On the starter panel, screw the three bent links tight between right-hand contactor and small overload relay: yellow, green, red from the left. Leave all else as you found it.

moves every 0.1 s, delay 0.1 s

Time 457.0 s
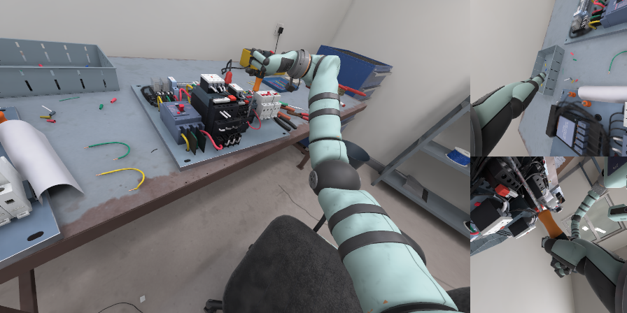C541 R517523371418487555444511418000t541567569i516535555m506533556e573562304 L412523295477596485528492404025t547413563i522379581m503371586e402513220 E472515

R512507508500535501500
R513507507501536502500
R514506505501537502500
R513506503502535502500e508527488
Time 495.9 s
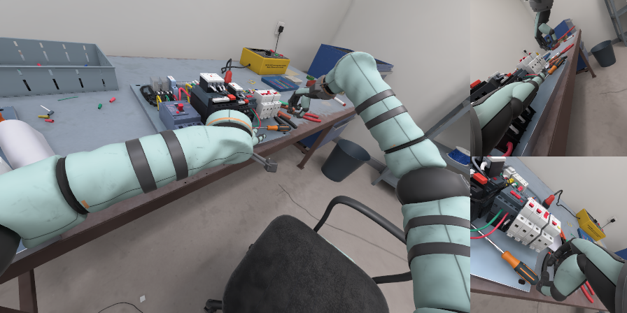C541 R567560376500600500472500596005t514527591i515552592m506537562e605543292 L530577334525594522479528406025t547413563i522379581m503371586e455550257 E472515

R499497498500500500500
hold
hold
R500498498
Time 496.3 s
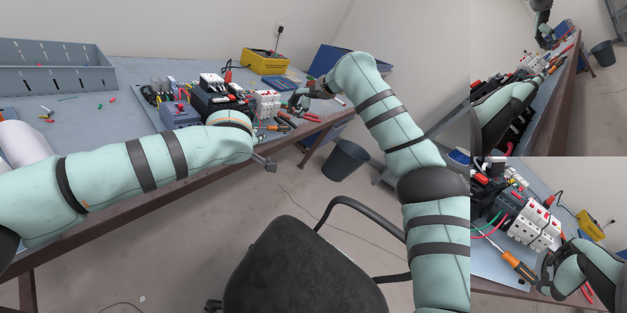C541 R567560376500600500472500596005t514527591i515552592m506537562e605543292 L530577334525594522479528406025t547413563i522379581m503371586e455550257 E472515

hold
Ri500501501
Rt501495506i499508508m499501506
Rt500482513i499520513m498508525
Rt501470513i501530511m498530540
Rt499470507i503526505m498549535
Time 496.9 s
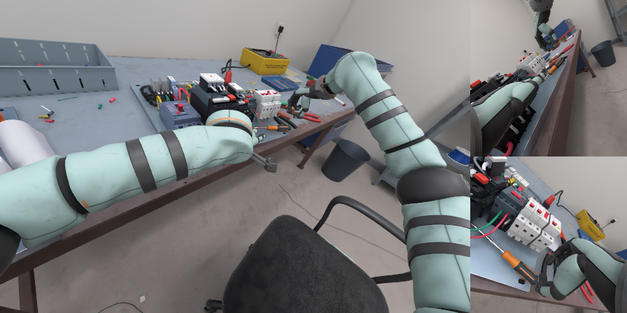C541 R567560376500600500472500596024t515516600i514566603m505539578e605543292 L530577334525594522479528406025t547413563i522379581m503371586e455551257 E472515

Rt498480500i504515500m500540518
Rt498490498i503508499m501527503
Rm500512499
hold
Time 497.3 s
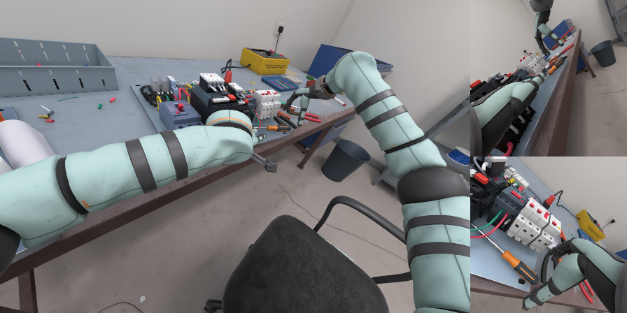C541 R567560376500600500472500596081t513491604i518588605m504585605e605543292 L530577334525594522479528406025t547413563i522379581m503371586e455551257 E472515

hold
Rm500501500
hold
Rt500504501i500497501m500498500
R499499499t500511501i500490501m500492500
R499501500t500516501i500485501m500487500
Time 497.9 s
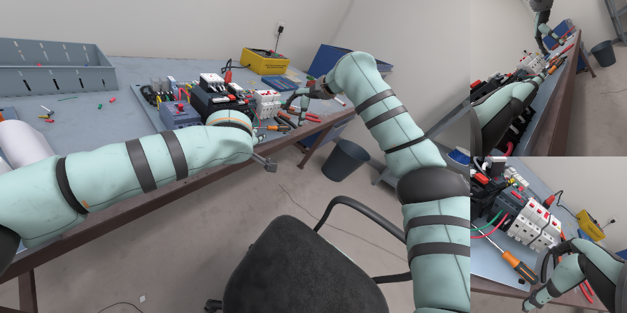C541 R567560376500600500472500596080t513494604i518585605m503587605e605543292 L530577334525594522479528406025t547413563i522379581m503371586e455551257 E472515

R498503500t500513500i500487500m500487500
R498503499t500511500i500489500m500488500
R498503499t500511500i500489500m500488500
R498502500t500506500i500495500m500489500
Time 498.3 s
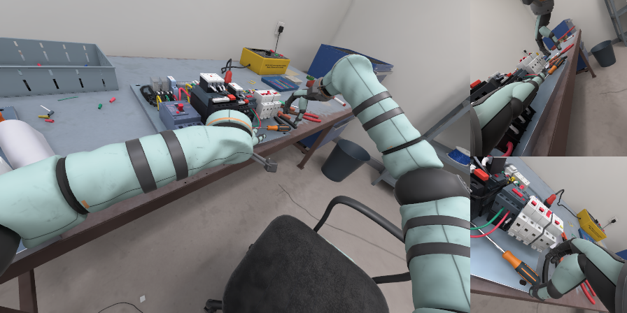C541 R566563376500600500472500596048t513510605i518569605m503571605e605544292 L530577334525594522479528406025t547413563i522379581m503371586e455550257 E472515

R498503500t500505500i500495500m500495500
R498503500t500500499i500499500m501500500
R499506499t501511498i500491499m500498499
R500510498t500502500i500498500m500498500
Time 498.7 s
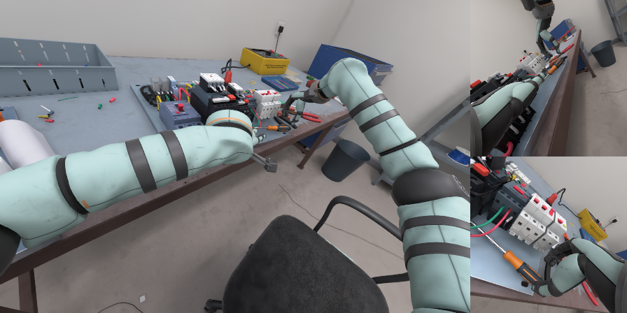C541 R566565377500600500472500596037t513515604i518564605m504566605e605545292 L530577334525594522479528406025t547413563i522379581m503371586e455551257 E472515

R500512498t500511499i500492499m500495500
R500513499t499496501i500503501m500499501
R499511499i500503500
R499507498t500494501m500501500
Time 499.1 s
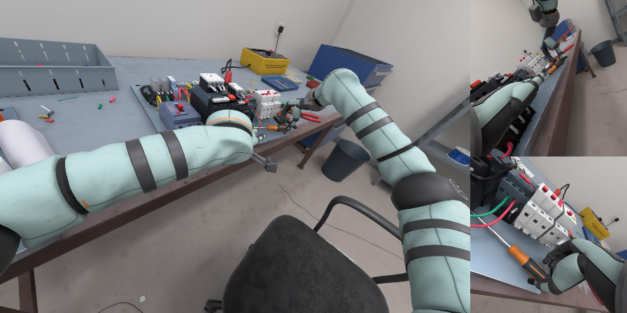C541 R566571377500600500472500596033t513518604i518562605m504563605e606548292 L530577334525594522479528406025t547413563i522379581m503371586e455550257 E472515

R500505498
R500505499
R500503499
hold
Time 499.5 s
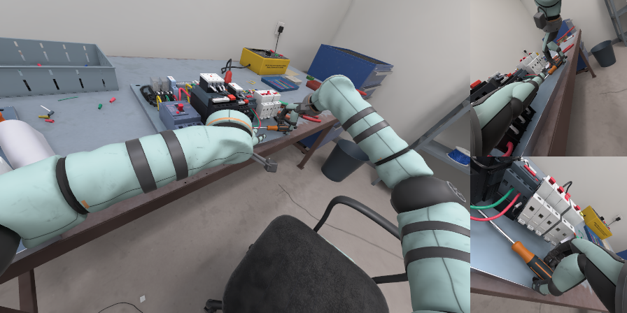C541 R566574377500600500472500596036t513515605i518564605m504564605e607549291 L530577334525594522479528406025t547413563i522379581m503371586e455551257 E472515

hold
hold
R500499498
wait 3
Rt499503500i500498500m500498500
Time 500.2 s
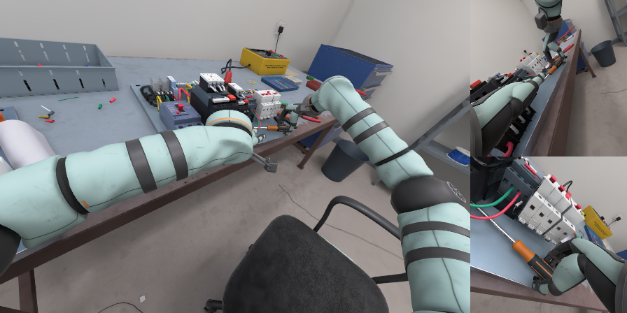C541 R566574377500600500472500596036t513515605i518564605m504564605e607549291 L530577335525594523479528406025t547413563i522379581m503371586e455551257 E472515

Rt500506500i500496500m500495500
Ri500496500
Rt500506500i500496500m500495500
Rt500506500i500496500m500495500
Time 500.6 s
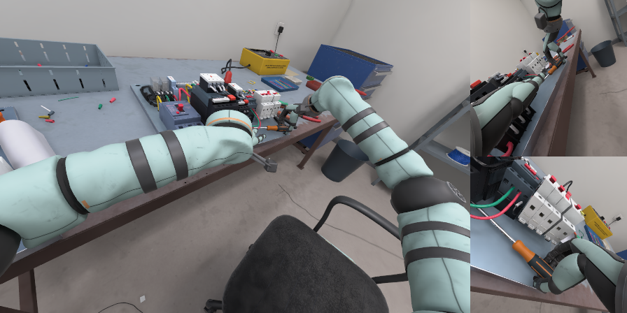C541 R566574377500600500472500596027t513519605i518559605m504559605e607549291 L530577335525594523479528406025t547413563i522379581m503371586e455551257 E472515

Ri500496500m500495500
Rt500506499i500496500m500495500
Rt500506499i500496500m500495500
Rt500502499i500496500m500501500
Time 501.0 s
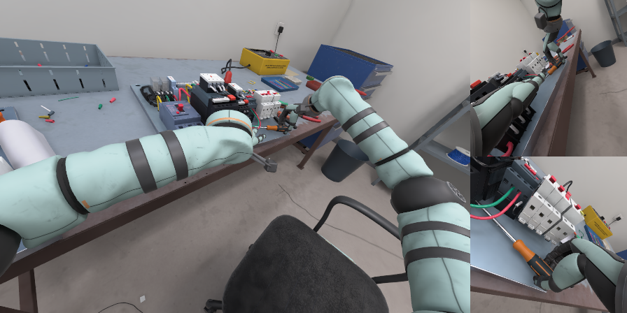C541 R566574377500600500472500596020t513523605i518555605m504554606e607549291 L530577335525594523479528406025t547413563i522379581m503371586e455551257 E472515

Rt500506498i500498499m500498499
Rt501520493i499490496m500493497
Rt503532486i499482492m500488495
Rt504534483i499479491m500487494
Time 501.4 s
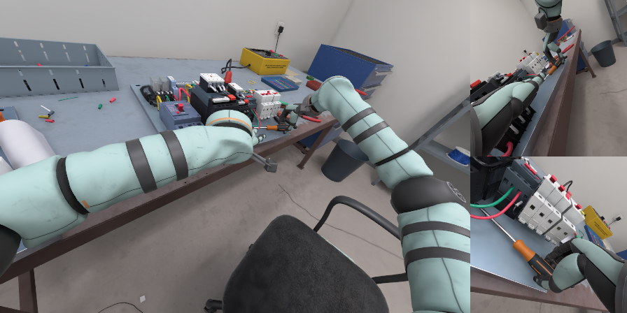C541 R566575377500600500472500596007t513531602i517551604m503551604e607549291 L530577334525594522479528406025t547413563i522379581m503371586e456551257 E472515

Rt504526486i499481491m501489495
Rt503515492i500485494m501495499
Rt503514493i498484493
Rt502509496i497490496
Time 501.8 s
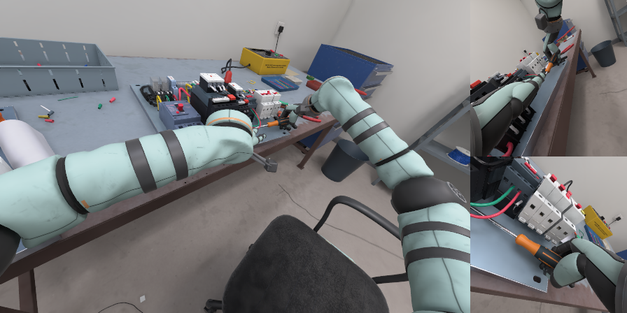C541 R566575377500600500472500596000t513544598i517545602m504543602e607549291 L530577334525594523479528406025t547413563i522379581m503371586e455550257 E472515

Rt500500499i500502501m500493494
Ri499507502m500486490
Rt500500499i497509501m500486489
Rt499501500i498503501m500488490
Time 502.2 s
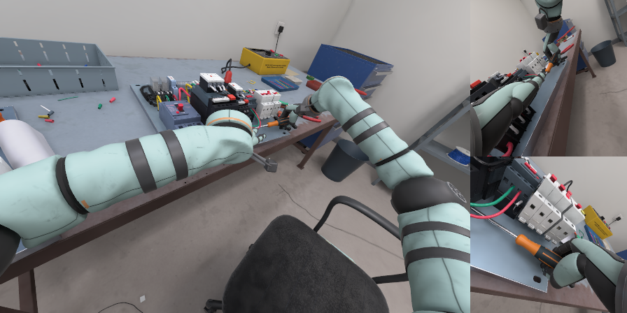C541 R566575377500600500472500596000t514542598i518551604m504535596e607549291 L530577334525594523479528406025t547413563i522379581m503371586e455550257 E472515

Ri500498500m501490489
Ri501495499m501489487
Ri502492497m502489486
Ri501495498m502490486
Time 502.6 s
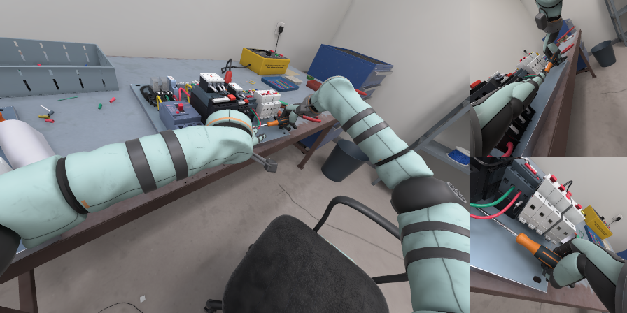C541 R566575377500600500472500596000t514541598i518549604m505529590e607549291 L530577334525594522479528406025t547413563i522379581m503371586e455550257 E472515

Ri500498499
Ri499499500
Ri499499500
Rm502491487
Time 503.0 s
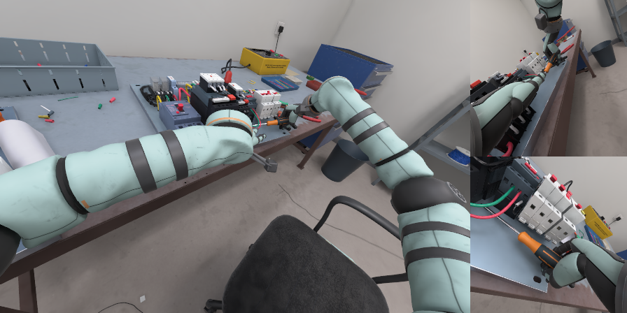C541 R566575377500600500472500596000t515541599i518549604m505528589e607549291 L530577334525594522479528406025t547413563i522379581m503371586e455550257 E472515

hold
Rt496491504i500499499m502491486
Rt494473505
hold
Rt494479503m502493488
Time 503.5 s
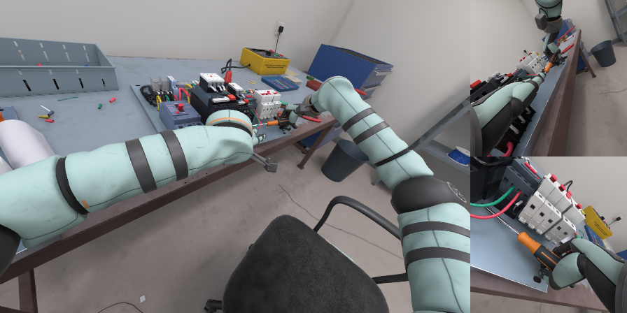C541 R566575377500600500472500596000t516528602i518548603m506523584e607549291 L530577334525594522479528406025t547413563i522379581m503371586e455550257 E472515

Rm502495490
Rt493488500i500500501
Rt495490500
Rt497494500
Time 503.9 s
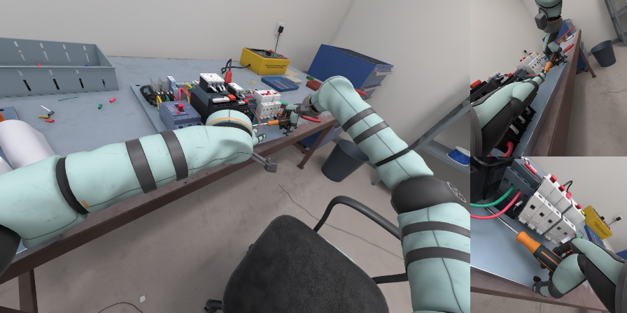C541 R566575377500600500472500596011t509510604i518548604m507519575e607549291 L530577334525594522479528406025t547413563i522379581m503371586e455551257 E472515

Rt499502500i500499500
Rt500505500
Rt500506500
hold
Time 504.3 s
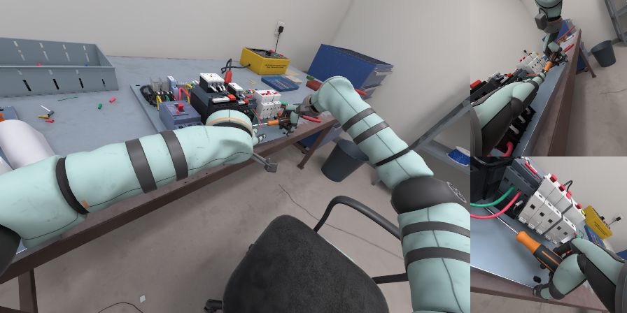C541 R566575377500600500472500596009t508511604i518547604m507518575e607549291 L530577334525594522479528406025t547413563i522379581m503371586e455550257 E472515

hold
R501497499502501492500
R502497499505501485500
R502497499506500482500
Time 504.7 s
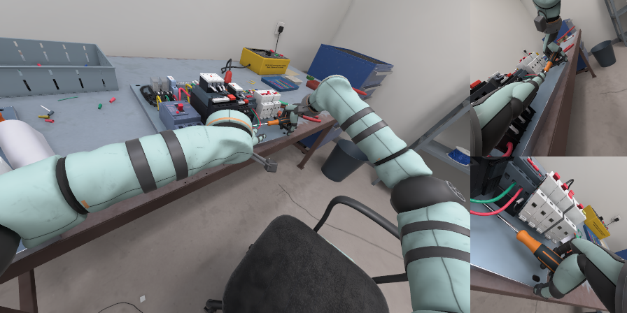C541 R567575377511599503472500596008t508512604i518547604m507519575e606548292 L530577334525594523479528406025t547413563i522379581m503371586e455550257 E472515

R503497500505500483500i500501500
R502497500503500490500
R501497499
hold
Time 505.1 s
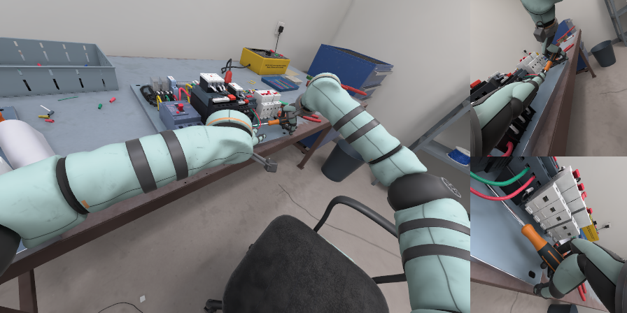C541 R568574378526596508472500596009t508512604i518548604m507519575e605548292 L530577334525594522479528406025t547413563i522379581m503371586e456550257 E472515

hold
hold
hold
Ri499484491m498502493
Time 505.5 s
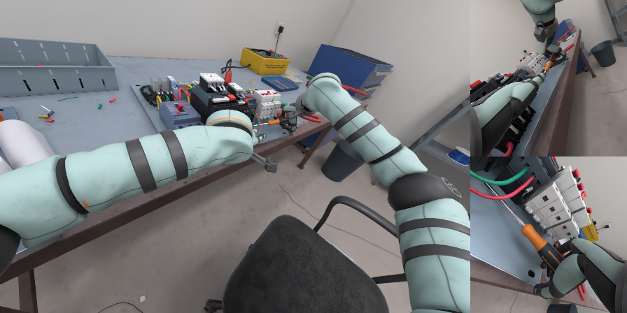C541 R568574378526596508472500596009t508512604i518548604m507519575e605548292 L530577334525594522479528406025t547413563i522379581m503371586e455550257 E472515

Ri498483490m497503495
Ri500484490m498504496
Ri499491491m498505496
Ri499495492m498505497
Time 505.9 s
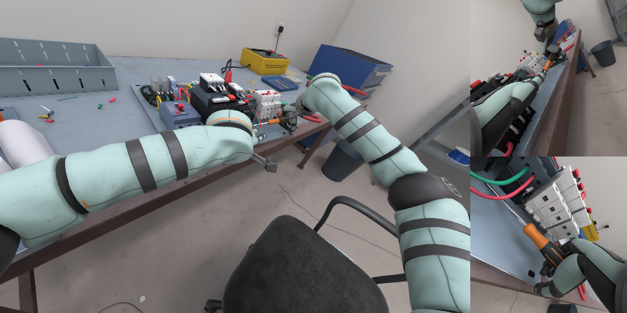C541 R568574378526596508472500596000t508514604i516529592m505523569e605548292 L530577334525594522479528406025t547413563i522379581m503371586e455550257 E472515

Ri499497493m498505496
Ri500498493m499505495
Ri500498493m500503495
Ri501498492m501502497
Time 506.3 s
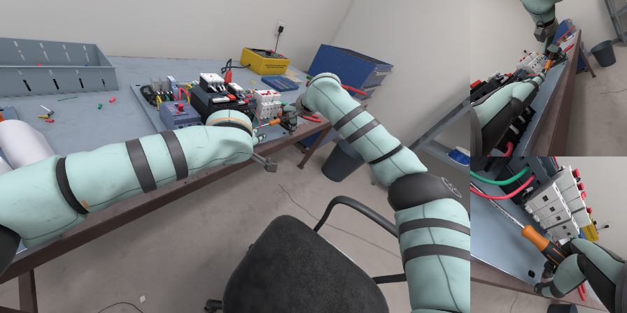C541 R568574378526596508472500596001t508514604i516526583m503529563e605548292 L530577334525594522479528406025t547413563i522379581m503371586e455550257 E472515

Ri501498492
Ri501499492
Ri500499492
Ri499500492
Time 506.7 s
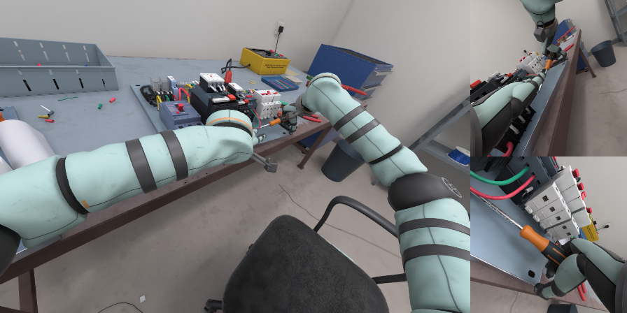C541 R568574378526596508472500596000t508514604i517524573m504529562e605548292 L530577334525594522479528406025t547413563i522379581m503371586e455550257 E472515

Ri498501493
R499497498i498503494
Ri499504495
Ri500504496
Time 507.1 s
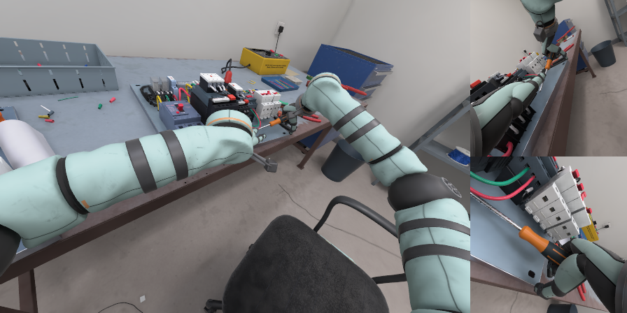C541 R568574378526596508472500596002t508514604i515527565m504529562e605548292 L530577334525594522479528406025t547413563i522379581m503371586e455550257 E472515

R500498498i502504496
Ri503504495m500501499
R500497498i504503495
Ri502503494m500504494
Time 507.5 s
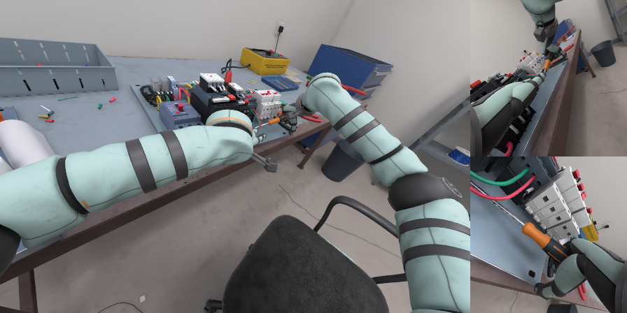C541 R568574377526596508472500596004t508514604i518531560m504530561e605548292 L530577334525594522479528406025t547413563i522379581m503371586e455550257 E472515

Ri501503493m501503492
Rm501504493
Rm501504493
hold
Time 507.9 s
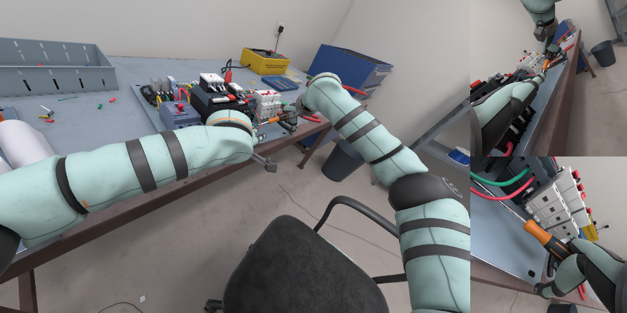C541 R568574377526596508472500596006t508514604i518532555m505533554e605548292 L530577334525594522479528406025t547413563i522379581m503371586e455550257 E472515

Rm501505495
hold
Rm500506497
Rm499507498
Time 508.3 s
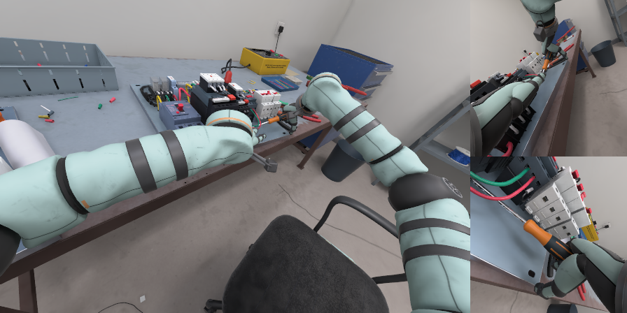C541 R568574377526596508472500596006t508514604i518532555m505533553e605548292 L530577334525594522479528406025t547413563i522379581m503371586e455550257 E472515

hold
hold
R511492507503497497500
R522485516506495495500
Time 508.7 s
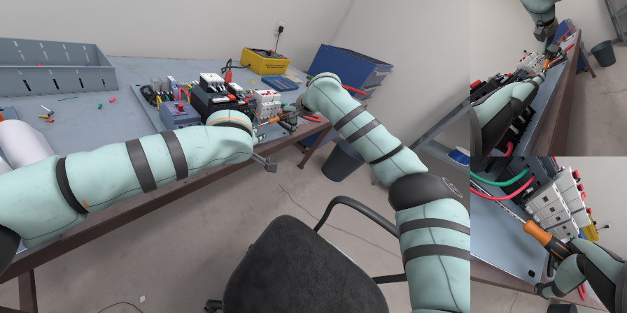C541 R570573379528596510471499596006t508514604i518532555m504534554e605548292 L530577334525594522479528406025t547413563i522379581m503371586e456550257 E472515

R526480519508493493500
R523477519510491491500
R512468516514488487500
R501460511517484484500
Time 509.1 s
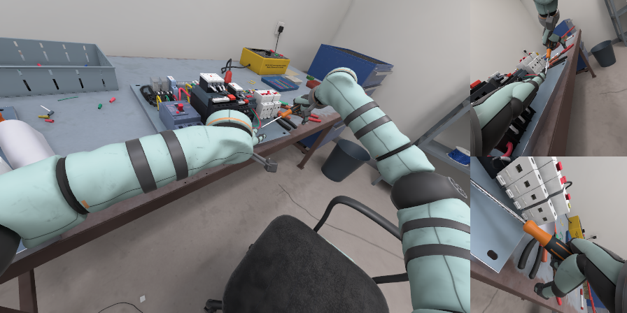C541 R580563388538588528457490590006t508514604i518532555m504534554e606546292 L530577334525594522479528406025t547413563i522379581m503371586e455550257 E472515

R493457506519482482500
R489458502520483482500
R485459498520483482500
R481460494519482482500
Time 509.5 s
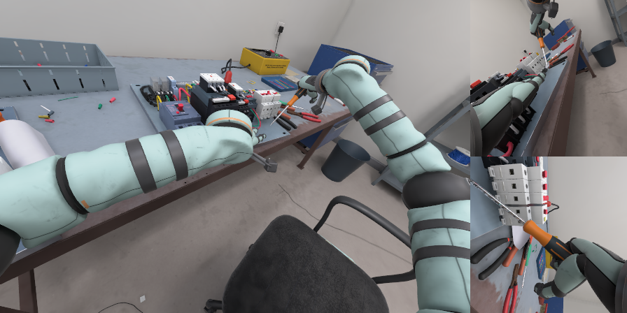C541 R576544391547563562431482570006t508514604i518532555m504534554e609543289 L530577334525594522479528406025t547413563i522379581m503371586e455551257 E472515

R474461489519482483500
R469461485519482483500
R465462481519482483500
R463464478519482483500
